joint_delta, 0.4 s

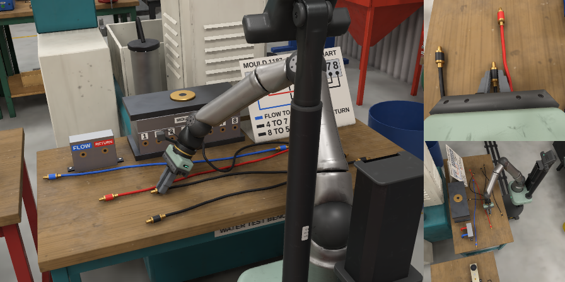R joints 18 37 52 110 9 32 -77, 473 305 17, -4 58 -82, 100 7 0, 17. Torso joints 418. Camera -698 524 774, 85 -28 -46, -32 -95 -3

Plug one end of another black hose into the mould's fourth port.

R511458507508526497537483
